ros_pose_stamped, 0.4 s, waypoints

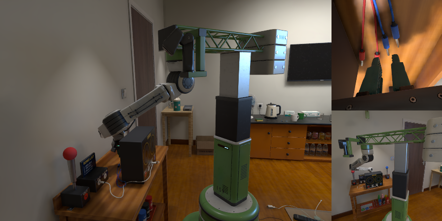R 520 -399 836, -21 -31 -93, 83 -56 0, 21. Base. Camera 940 788 1376, -54 -82 -20, -83 55 -3
pose: {position: {x: 0.5203, y: -0.3994, z: 0.8356}, orientation: {x: 0.867, y: 0.460, z: -0.169, w: 0.088}}
gripper: {position: 0.0207}
base: {forward: 0.0000, left: 0.0000, turn_left: 0.000}

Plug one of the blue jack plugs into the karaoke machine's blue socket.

pose: {position: {x: 0.5089, y: -0.4185, z: 0.7975}, orientation: {x: 0.867, y: 0.460, z: -0.169, w: 0.088}}
gripper: {position: 0.0177}
